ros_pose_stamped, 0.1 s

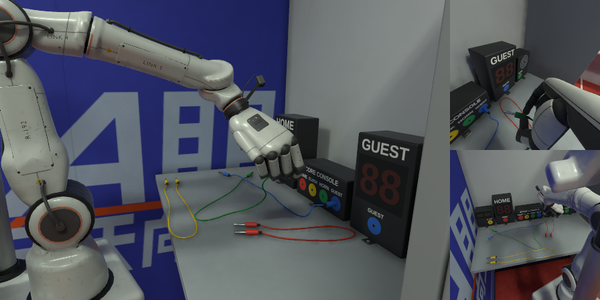R 523 -190 140, 44 4 -90, -8 -99 -8, 0, tips 25 50 155, 26 78 156, 9 65 89, -15 61 79, -31 60 72. Base. Camera -2 -652 363, 58 79 -22, 80 -59 0
pose: {position: {x: 0.5231, y: -0.1897, z: 0.1402}, orientation: {x: -0.972, y: 0.050, z: -0.226, w: 0.032}}
gripper: {position: 0.0001}
thumb: {thumb_x: 0.0247, thumb_y: 0.0501, thumb_z: 0.1546}
index: {index_x: 0.0260, index_y: 0.0785, index_z: 0.1565}
middle: {middle_x: 0.0091, middle_y: 0.0645, middle_z: 0.0888}
ring: {ring_x: -0.0146, ring_y: 0.0611, ring_z: 0.0793}
little: {little_x: -0.0313, little_y: 0.0598, little_z: 0.0719}
base: {forward: 0.0000, left: 0.0000, turn_left: 0.000}

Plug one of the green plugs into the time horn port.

pose: {position: {x: 0.5010, y: -0.2470, z: 0.1339}, orientation: {x: -0.971, y: 0.076, z: -0.223, w: 0.028}}
gripper: {position: 0.0003}
thumb: {thumb_x: 0.0246, thumb_y: 0.0574, thumb_z: 0.1516}
index: {index_x: 0.0270, index_y: 0.0723, index_z: 0.1531}
middle: {middle_x: 0.0091, middle_y: 0.0646, middle_z: 0.0887}
ring: {ring_x: -0.0150, ring_y: 0.0616, ring_z: 0.0790}
little: {little_x: -0.0306, little_y: 0.0597, little_z: 0.0719}
base: {forward: -0.0001, left: 0.0000, turn_left: 0.000}
